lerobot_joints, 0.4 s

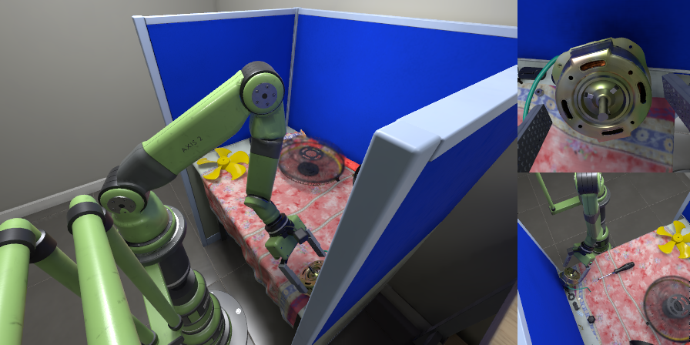R joints 22 51 135 -153 60 -10, 312 -262 82, 26 -68 -69, -93 -36 0, 104. Camera 47 -410 646, 42 63 -65, 83 -56 0
{"j1.pos": 22.2, "j2.pos": 51.3, "j3.pos": 135.4, "j4.pos": -153.5, "j5.pos": 60.0, "j6.pos": -9.6, "grip.pos": 100}

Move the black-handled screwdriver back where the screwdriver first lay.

{"j1.pos": 16.8, "j2.pos": 47.7, "j3.pos": 139.1, "j4.pos": -147.9, "j5.pos": 59.5, "j6.pos": -8.7, "grip.pos": 90}
